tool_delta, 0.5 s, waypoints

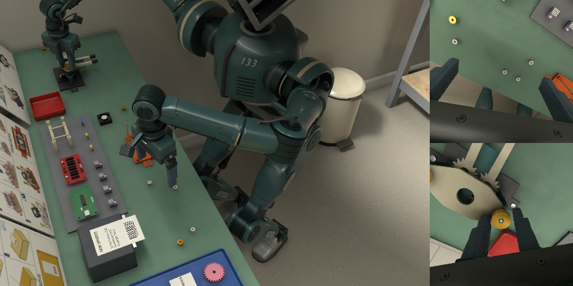R -477 929 1250, 0 100 1, 94 1 -35, 31. L -127 847 731, 0 100 0, -68 0 74, 110. Base. Camera 1839, 1 72 69, 100 -2 0

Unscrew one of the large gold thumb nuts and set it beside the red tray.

R500500499499500500481 B500500500
